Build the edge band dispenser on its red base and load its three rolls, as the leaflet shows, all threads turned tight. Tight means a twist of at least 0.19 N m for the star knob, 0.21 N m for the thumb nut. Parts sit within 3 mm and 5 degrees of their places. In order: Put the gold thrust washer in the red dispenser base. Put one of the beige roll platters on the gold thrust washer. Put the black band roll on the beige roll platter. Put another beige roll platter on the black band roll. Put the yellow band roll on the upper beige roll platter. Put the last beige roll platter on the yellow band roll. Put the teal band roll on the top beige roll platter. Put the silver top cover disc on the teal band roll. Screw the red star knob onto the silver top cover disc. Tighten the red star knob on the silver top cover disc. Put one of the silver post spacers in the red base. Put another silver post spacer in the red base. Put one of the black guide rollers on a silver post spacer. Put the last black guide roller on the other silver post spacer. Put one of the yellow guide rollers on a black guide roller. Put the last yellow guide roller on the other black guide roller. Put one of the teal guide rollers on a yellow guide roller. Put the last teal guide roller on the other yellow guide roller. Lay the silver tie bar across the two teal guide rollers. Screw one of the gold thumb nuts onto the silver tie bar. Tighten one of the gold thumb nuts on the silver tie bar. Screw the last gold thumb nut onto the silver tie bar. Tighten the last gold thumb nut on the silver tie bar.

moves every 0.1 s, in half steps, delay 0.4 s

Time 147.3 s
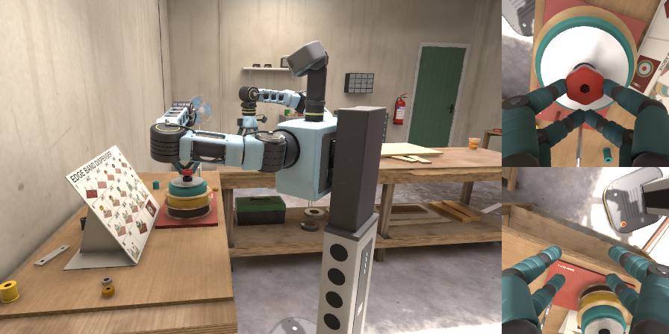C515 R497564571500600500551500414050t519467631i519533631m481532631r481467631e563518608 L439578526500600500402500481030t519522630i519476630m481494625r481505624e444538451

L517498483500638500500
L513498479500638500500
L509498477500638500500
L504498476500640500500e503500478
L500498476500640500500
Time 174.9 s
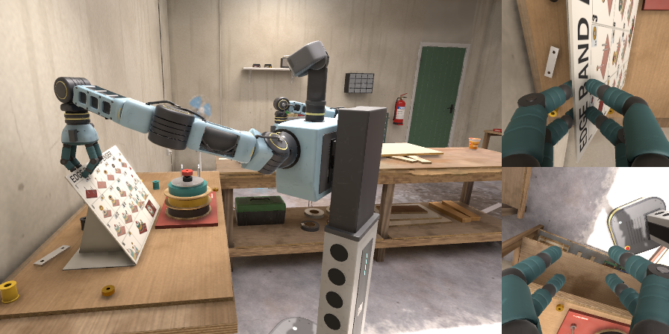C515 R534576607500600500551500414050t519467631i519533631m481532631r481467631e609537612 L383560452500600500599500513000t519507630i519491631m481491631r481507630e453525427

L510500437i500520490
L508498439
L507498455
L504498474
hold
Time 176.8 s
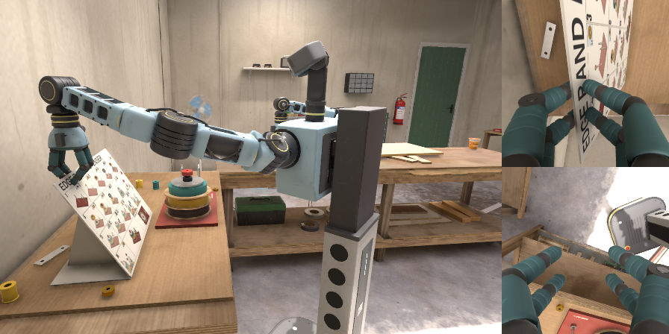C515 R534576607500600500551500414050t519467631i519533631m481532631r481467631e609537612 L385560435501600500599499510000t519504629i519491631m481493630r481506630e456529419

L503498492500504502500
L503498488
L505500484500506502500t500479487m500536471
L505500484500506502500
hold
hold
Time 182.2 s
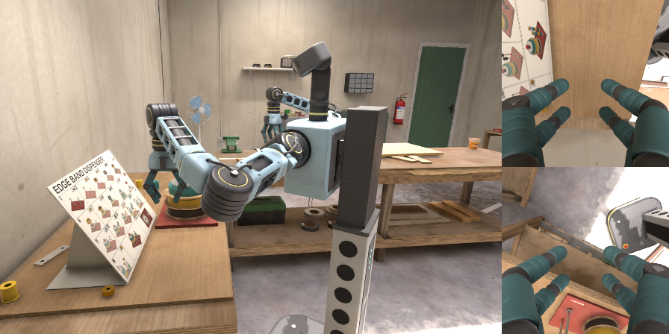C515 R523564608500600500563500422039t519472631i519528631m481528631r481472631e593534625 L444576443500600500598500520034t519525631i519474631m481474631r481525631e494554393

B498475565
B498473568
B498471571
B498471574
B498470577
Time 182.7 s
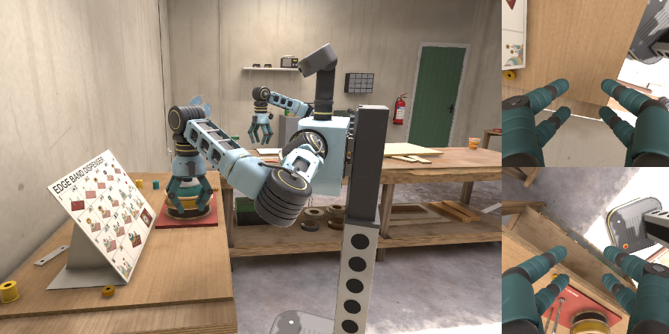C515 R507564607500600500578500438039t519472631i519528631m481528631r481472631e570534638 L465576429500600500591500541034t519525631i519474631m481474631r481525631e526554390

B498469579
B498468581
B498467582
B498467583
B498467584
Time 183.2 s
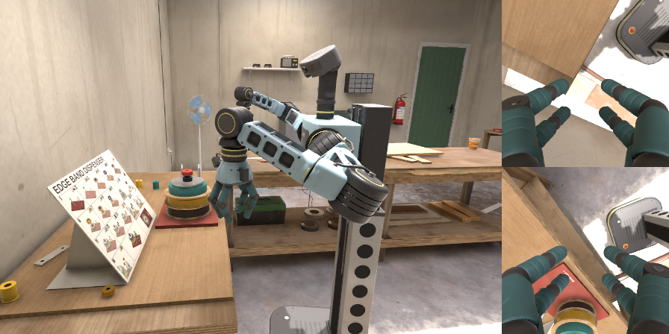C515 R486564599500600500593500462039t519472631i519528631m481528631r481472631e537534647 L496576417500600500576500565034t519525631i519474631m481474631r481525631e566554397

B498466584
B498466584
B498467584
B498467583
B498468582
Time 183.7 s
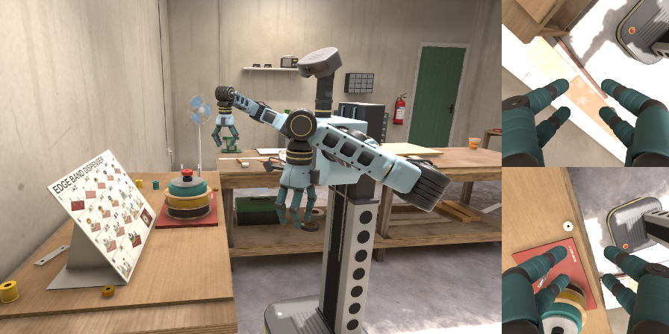C515 R467564585500600500600500493039t519472631i519528631m481528631r481472631e500534646 L534576415500600500552500586034t519525631i519474631m481474631r481525631e606554418

B498468581
B498469579
B498470576
B498471573
B498472570
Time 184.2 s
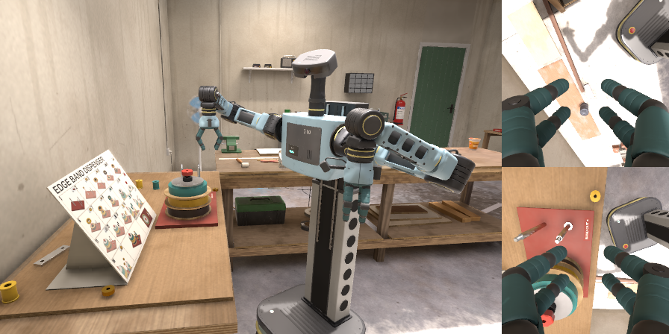C515 R453564565500600500597500525039t519472631i519528631m481528631r481472631e465534633 L570576425500600500522500598034t519525631i519474631m481474631r481525631e638554451

B498473567
B498475564
B498476560
B498478556
B498480551
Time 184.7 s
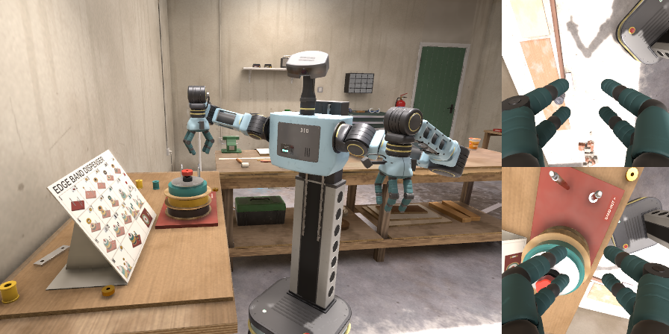C515 R446564544500600500586500551039t519472631i519528631m481528631r481472631e439534614 L598576442500600500494500600034t519525631i519474631m481474631r481525631e656554486

B498482547
B498483542
B499485537
B499488531
B499490526
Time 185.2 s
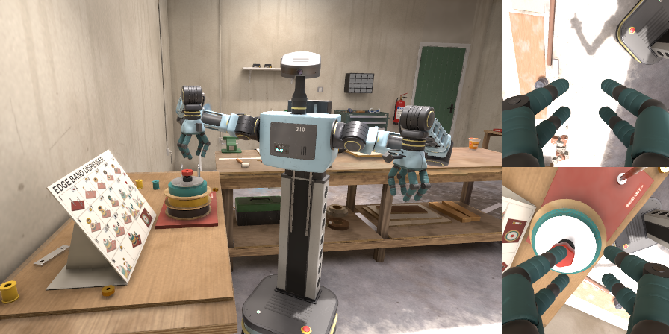C515 R445564527500600500573500569039t519472631i519528631m481528631r481472631e424534595 L616576461500600500472500596034t519525631i519474631m481474631r481525631e662554515

B499492521
B499494515
B499496509
B500498504
hold
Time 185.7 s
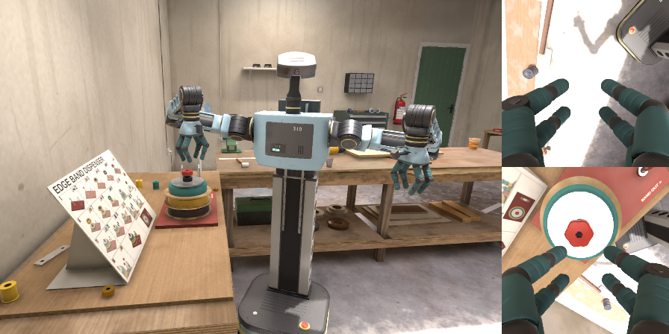C515 R447564517500600500563500577039t519472631i519528631m481528631r481472631e417534583 L624576473500600500460500592034t519525631i519474631m481474631r481525631e663554531

hold
hold
hold
hold
hold
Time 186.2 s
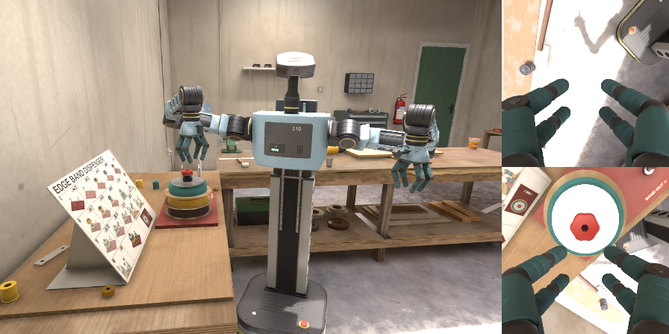C515 R447564516500600500561500579039t519472631i519528631m481528631r481472631e416534581 L625576476500600500458500591034t519525631i519474631m481474631r481525631e663554533

hold
R484500507498502498500
R467500516498506496500
R438508528493512492500
R412520536491518491500
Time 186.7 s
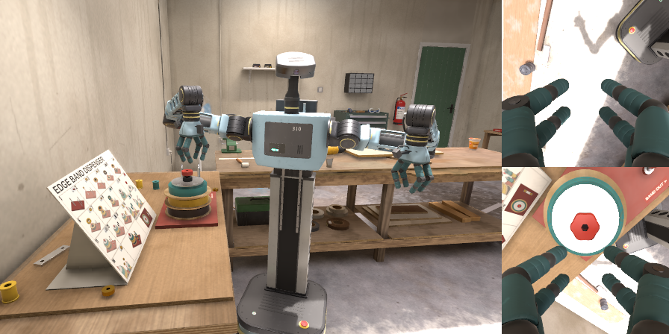C515 R447564516500600500561500579039t519472631i519528631m481528631r481472631e416534581 L625576476500600500458500591034t519525631i519474631m481474631r481525631e663554533

R392530541487524487500
R383534544485528487500
R381534546483530485500
R379532544481532485500
R378530542479534485500e522540561
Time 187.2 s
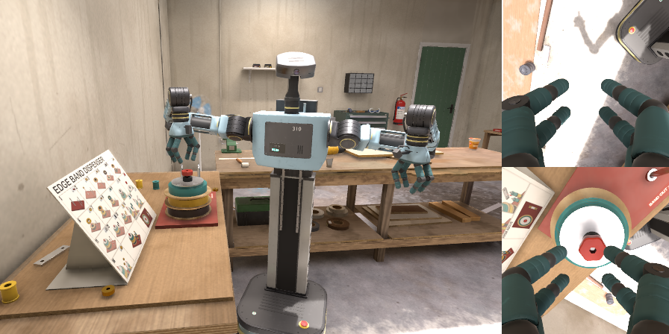C515 R433567521506600494569500572039t519472631i519528631m481528631r481472631e416541594 L625576476500600500458500591034t519525631i519474631m481474631r481525631e663554533

R374526540477538485500e521538551
R370520534473540488500
R366512529471542488500
R361500517469542490500
R362490503469544490500
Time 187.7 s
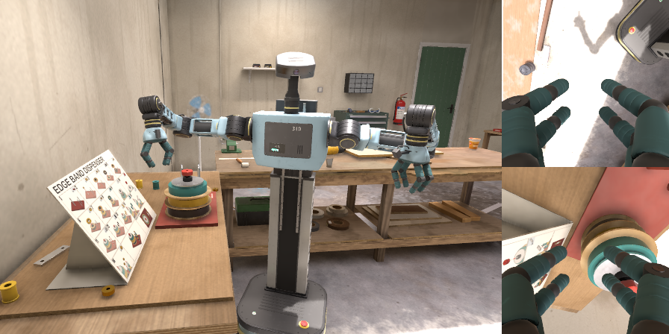C515 R406574530516596477585499553039t519472631i519528631m481528631r481472631e420551609 L625576476500600500458500591034t519525631i519474631m481474631r481525631e663554533

R366484481468544494500
R375482460468542496500
R392492445472538498500
R412508438474536500500
R432532438476532502500
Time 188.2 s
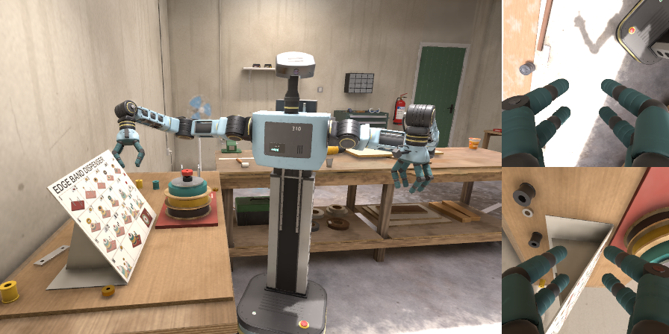C515 R376574532513586451597499524039t519472631i519528631m481528631r481472631e420551609 L625575476500600500458500591034t519525631i519474631m481474631r481525631e663554533

R448556445476530504500
R461586454476530504500
R472610466476532504500
R482624477476530504500e507522516
R491624487478528503500
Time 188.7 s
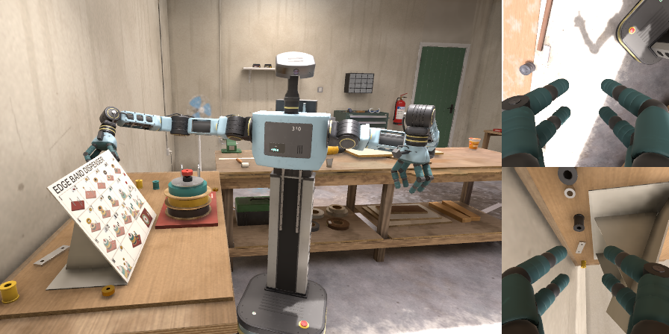C515 R356578519500575434600499499039t519472631i519528631m481528631r481472631e417547601 L625576476500600500458500591034t519525631i519474631m481474631r481525631e663554533

R498604494484520503500
R500580500490514503500
R502548502
hold
hold
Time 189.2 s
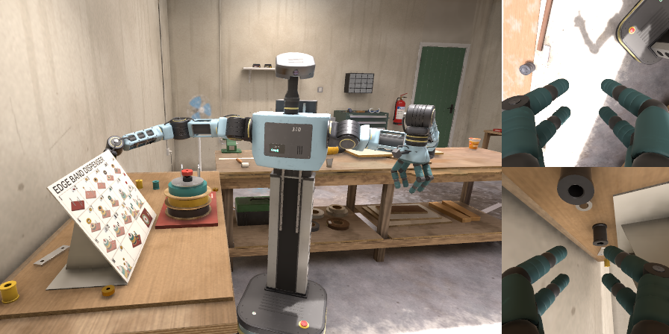C515 R352603513484563424598499479039t519472631i519528631m481528631r481472631e418550602 L625575476500600500458500591034t519525631i519474631m481474631r481525631e663554533

hold
hold
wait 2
R504496500
hold
hold
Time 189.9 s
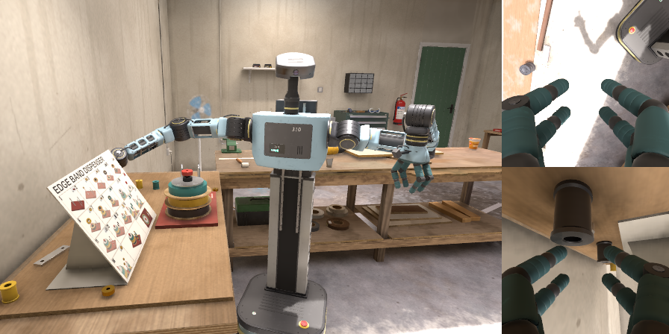C515 R352609513481561423597500476039t519472631i519528631m481528631r481472631e418551602 L625575476500600500458500591034t519525631i519474631m481474631r481525631e663554533

hold
R499514488
R494530476
R495540478
R495538488
R500526498
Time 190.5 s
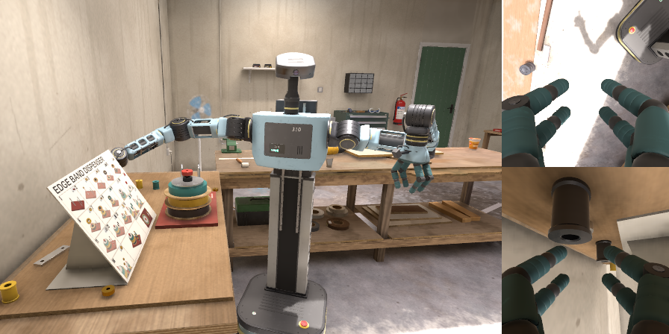C515 R352609513481561423597500476039t519472631i519528631m481528631r481472631e417551601 L625575476500600500458500591034t519525631i519474631m481474631r481525631e663554533

hold
hold
hold
hold
Rt500512500i500489500m500488500r500511500
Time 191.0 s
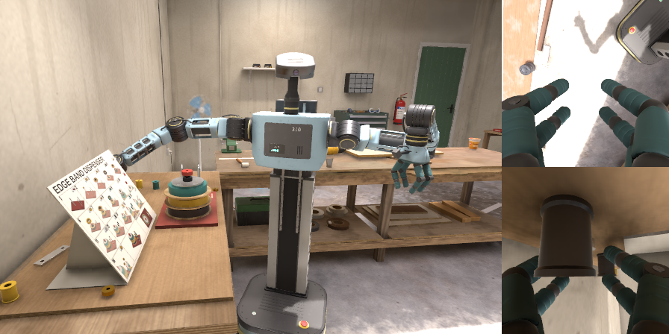C515 R351617509481562423597500476039t519472631i519528631m481528631r481472631e416550594 L625576476500600500458500591034t519525631i519474631m481474631r481525631e663554533

hold
Rt500512500i500488500m500488500r500511500
Rt500506500i500495500m500495500r500504500
Rt500500499i500501500m500496500r500504500
Rt500503499i500496499r500501500
Rt500506498i500491497m500494498r500506498
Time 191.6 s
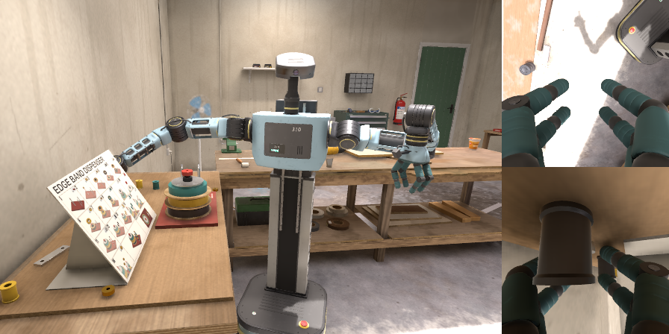C515 R351617509481562423597500476022t519482631i519520631m481519631r481481631e416550594 L625575476500600500458500591034t519525631i519474631m481474631r481525631e663554533

Rt500507498i500489497m500493497r500506498
Rt500505498i500492497m500496498r500504498
Rt500504499i500494498m500500499r500499500
Rm500502501r500498501
hold
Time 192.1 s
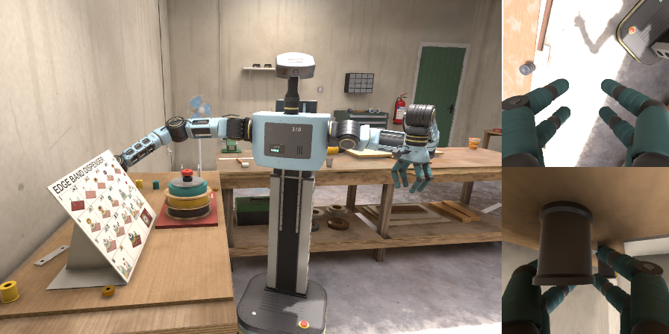C515 R351617509481562423597500476018t519484631i519518631m481512630r481487630e416550594 L625576476500600500458500591034t519525631i519474631m481474631r481525631e663554533

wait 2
R500488500
R502468500
R506446504500498500500
R515428513500492500500
R532420528500482500500
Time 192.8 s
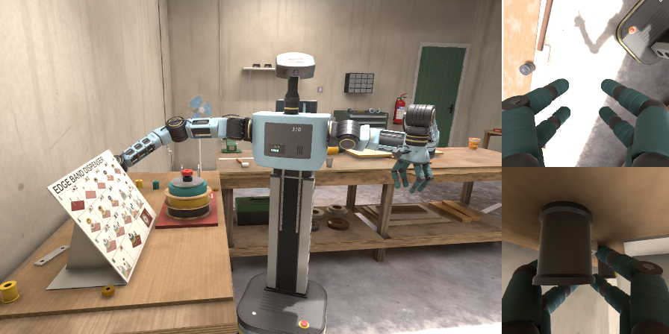C515 R351616509481562424597500476019t519484631i519518631m481511630r481487630e416550594 L625575476500600500458500591034t519525631i519474631m481474631r481525631e663554533

R555420547500472500500t500505498i500492498m500498499r500502499
R574424563500462500500t500506498i500491497m500497499r500503499
R591432574500454500500t500507498i500490497m500496499r500504499
R599440580500446500500i500489496m500496498r500504498
R606448583498442500500t500508497i500487495m500496498r500504498
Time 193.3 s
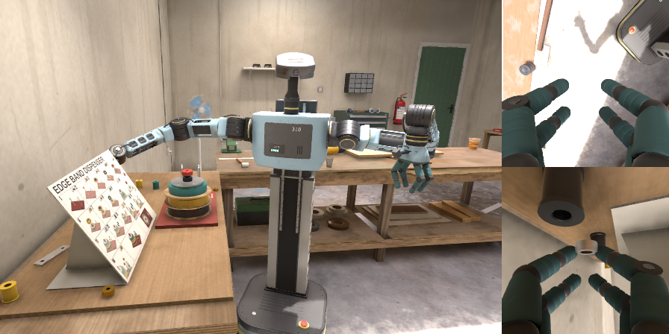C515 R356602513488562422599500485018t519484631i519518631m481511630r481487630e419551605 L625576476500600500458500591034t519525631i519474631m481474631r481525631e663554533

R608452583498438498500
R610454583498436498500
R609452581500434498500
R609452581500434498500
R609450579500436498500e522504527
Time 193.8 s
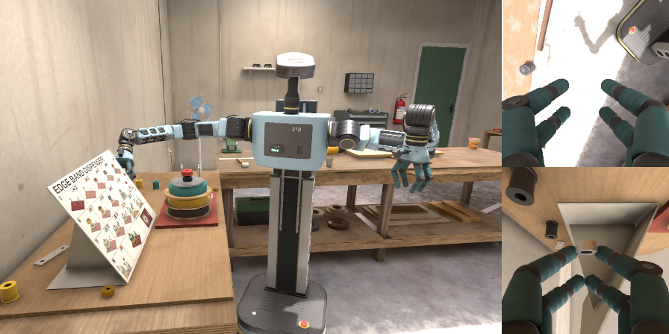C515 R378589530517562423598501522017t519484631i519518631m481507628r481492628e427554621 L625576476500600500458500591034t519525631i519474631m481474631r481525631e663554533

R609450579500438498500e524508527
R611450577500440498500e526508526
R611450575500444498500
R605458571500450496500e532484534
R594468562500460496500e537468538
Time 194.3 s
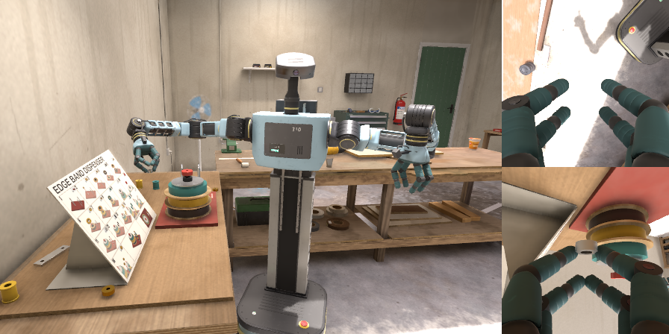C515 R402579548549562439577501563017t519484631i519518631m481506628r481492628e433555629 L625576476500600500458500591034t519525631i519474631m481474631r481525631e663554533

R571486547500470496500e532466532
R546502529498480498500e523480521
R525512516e513490511
Rt500507498i500489497m500501500r500500501e504498504 Le500498500
R504504502500498498500t500504499i500493498m500504501r500497501
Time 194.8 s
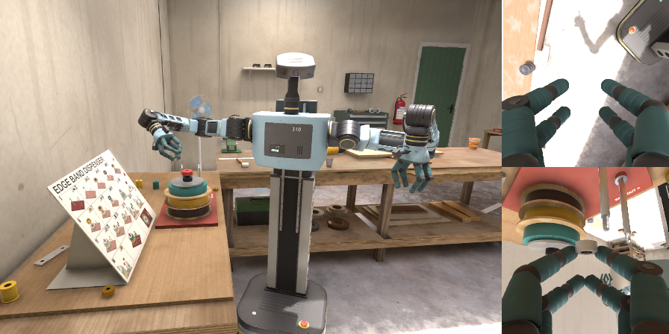C515 R424571562566563459553500585017t519484631i519518631m481506628r481492628e441552637 L625575476500600500458500591034t519525631i519474631m481474631r481525631e663554533

R502500500500498498500i500494499m500505502r500496502
Rt500504499i500493498r500496501
Rm500502501
R500510500
R498526500
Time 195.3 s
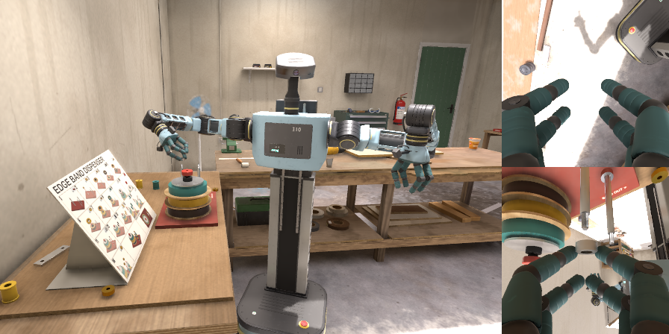C515 R427573564569562461549500587018t519484631i519518631m481509628r481490629e443551638 L625575476500600500458500591034t519525631i519474631m481474631r481525631e663554533

R498544500
R498556502
R498568502r500501500
R500580502t500505498i500491497m500498499r500502499e502512500
R500588500t500506498i500490497m500497499r500503499e502516500
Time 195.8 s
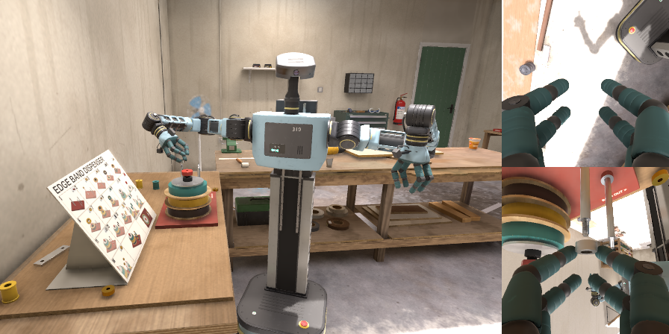C515 R427577564569561462548500588018t519484631i519518631m481511629r481487629e443552638 L625575476500600500458500591034t519525631i519474631m481474631r481525631e663554533

R500592500t500507498i500489497m500496499r500504499e498516496
R500594502i500488496m500496499r500504499e496514494
R500592502t500508497i500487495m500496498r500504498e493514492
R500584502
R500570502m500498499r500502499
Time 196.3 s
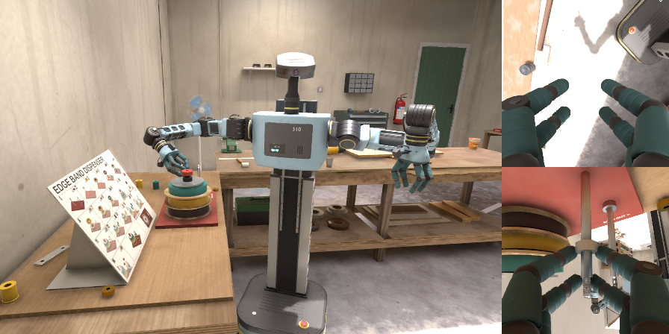C515 R427595564570561462548500588018t519484631i519518631m481509629r481490629e443554638 L625575476500600500458500591034t519525631i519474631m481474631r481525631e663553533

R500548502
hold
hold
Rt500506498i500491497m500502501r500498501
Rt500504499i500494498m500505502r500495502
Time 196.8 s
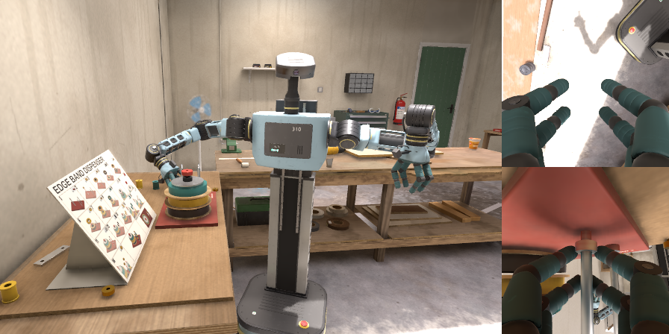C515 R427612564570561462548500588017t519484631i519518631m481506628r481492628e441556636 L625575476500600500458500591034t519525631i519474631m481474631r481525631e663553533

hold
Rt500502499i500497499m500501500r500499500
Rt500501500i500499500m500497499r500503499
Rt500498500i500502500m500499499r500501499
Rt500496500i500504500m500502500r500498500
Rt500490500i500510500m500513501r500488501
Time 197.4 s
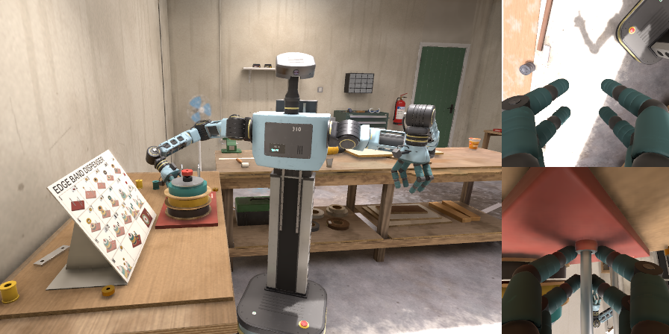C515 R427613564569561462548500588018t519484631i519518631m481510629r481488629e441556636 L625575476500600500458500591034t519525631i519474631m481474631r481525631e663553533

Rt500487500i500513500m500519502r500482502
Ri500508500m500518502r500484502
Rr500489501
Rm500507501r500494501
hold
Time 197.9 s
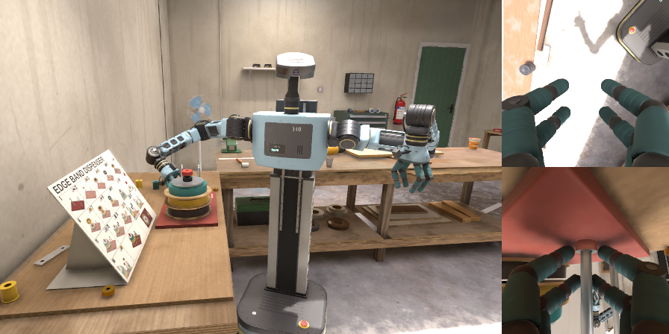C515 R427613564569561462548500588032t519477632i519525631m481515629r481484629e441556636 L625575476500600500458500591034t519525631i519474631m481474631r481525631e663553533

Rr500498500
hold
Rr500499500
hold
R494492504
R483476511
R463454520
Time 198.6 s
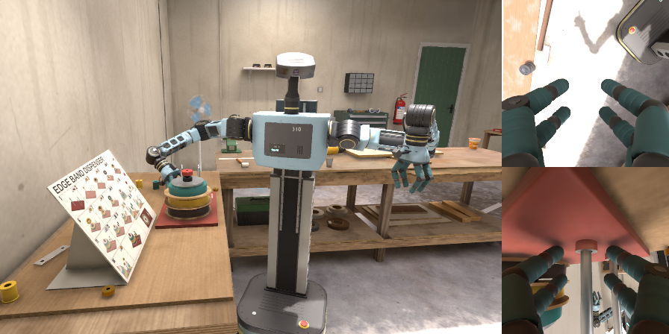C515 R427613564569561462548500588046t519469631i519531631m481531631r481469631e441556636 L625575476500600500458500591034t519525631i519474631m481474631r481525631e663553533

R442434528500502500500e492492495
R428428527502510502500e487492491
R419434515502520502500e489494491
R416454495502532502500
R410478474502542504500
R404498448504552506500
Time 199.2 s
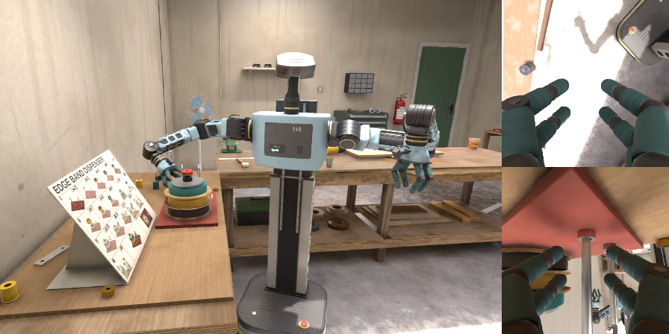C515 R419605568568562461549500587046t519469631i519531631m481531631r481469631e440555636 L625576476500600500458500591034t519525631i519474631m481474631r481525631e663553533

R401514424507564508500
R400516410509572507500e476502475
R400508404508578505500e478498477
R397496402508582505500e478496475
R395484403508582505500
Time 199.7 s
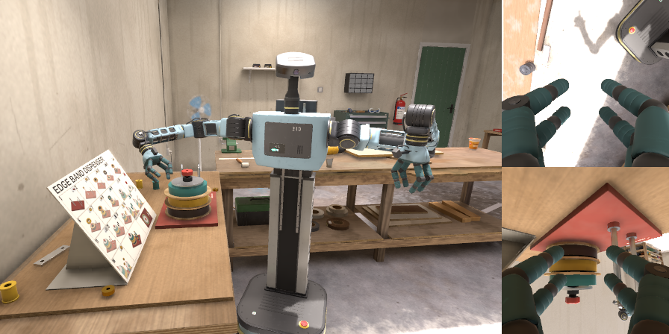C515 R399598563553565445572500569046t519469631i519531631m481531631r481469631e435554631 L625575476500600500458500591034t519525631i519474631m481474631r481525631e663553533

R394486405508578505500
R392496409508574503500
R398510416508564501500
R409520428506552502500
R433524448504536502500
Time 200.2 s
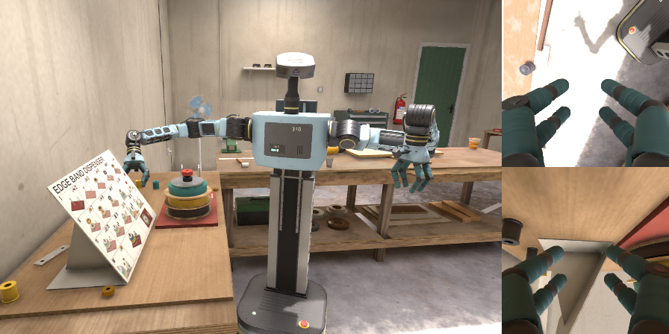C515 R375598542514571431598499518046t519469631i519531631m481531631r481469631e428551624 L625575476500600500458500591034t519525631i519474631m481474631r481525631e663553533

R460526471502522502500
R481520487
hold
R500504500500502502500
hold
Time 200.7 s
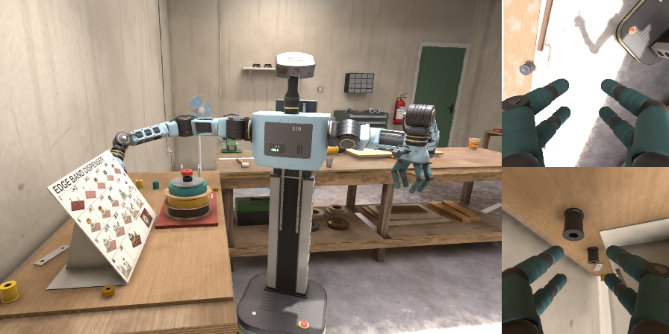C515 R355602526487574435598499479046t519469631i519531631m481531631r481469631e420548610 L625576476500600500458500591034t519525631i519474631m481474631r481525631e663553533

hold
R500500502
hold
hold
R497514490
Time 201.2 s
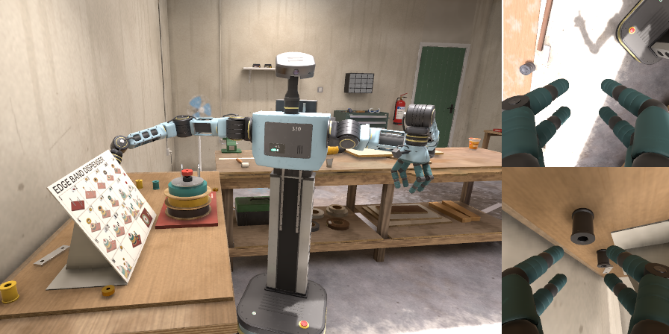C515 R353604525484574435597500476046t519469631i519531631m481531631r481469631e420548609 L625575476500600500458500591034t519525631i519474631m481474631r481525631e663553533

R493532480
R493542480
R495542490
R500528500
hold
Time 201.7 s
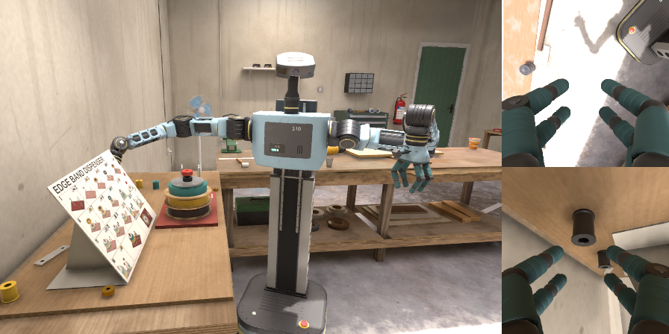C515 R352606524484574435597500476046t519469631i519531631m481531631r481469631e419548606 L625575476500600500458500591034t519525631i519474631m481474631r481525631e663553533

hold
hold
hold
R500498500t500512500i500488500m500488500r500512500
hold
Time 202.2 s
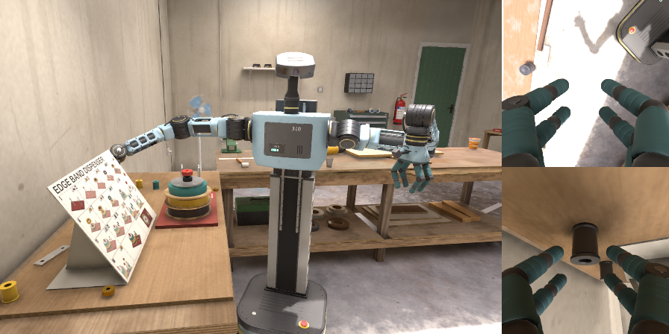C515 R352612522484574435597500476046t519469631i519531631m481531631r481469631e418549603 L625575476500600500458500591034t519525631i519474631m481474631r481525631e663553533

Rt500513500i500487500m500488500r500512500
Rt500503499i500496499m500496499r500503499
Rt500506497i500489496m500492497r500507497
Rt500511495i500482492m500486494r500513494
Rt500513495i500479492m500485494r500515494
Rt500514495i500479492m500488495r500513495
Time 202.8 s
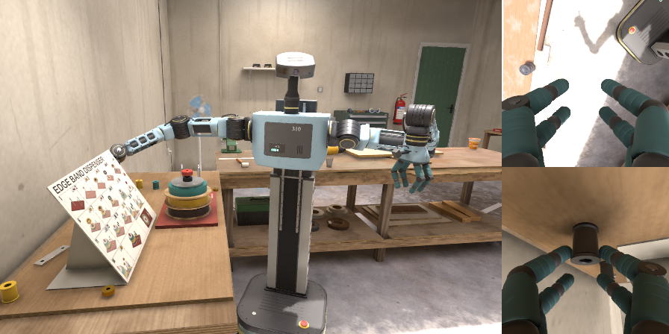C515 R352612522484574435597500476027t519479632i519522632m481519631r481481631e418549603 L625575476500600500458500591034t519525631i519474631m481474631r481525631e663553533

Rr500507498
Rm500496499r500504499
hold
hold
hold
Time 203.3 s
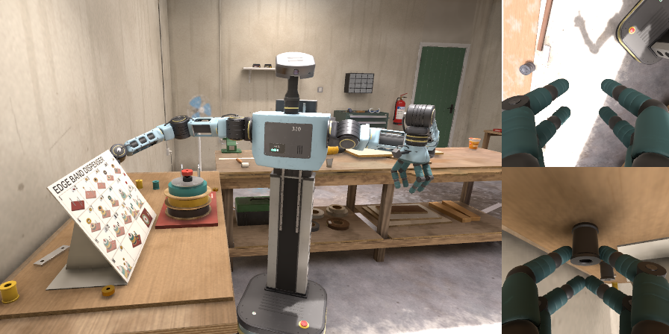C515 R352612522484574435597500476025t519480631i519521631m481506626r481493626e418549603 L625575476500600500458500591034t519525631i519474631m481474631r481525631e663553533

hold
R502488502
R502470502
R510456505
R523456513500498500500e514504535
R548458527500490500500
R575452543500476500500
R598444556500460500500
